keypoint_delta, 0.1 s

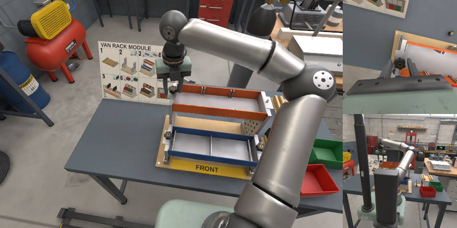R 6 425 456, 0 100 0, 99 0 15, 40. Base. Camera 683, 0 78 63, 100 0 0

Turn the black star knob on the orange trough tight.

R500500500540499507461499495 B500500500
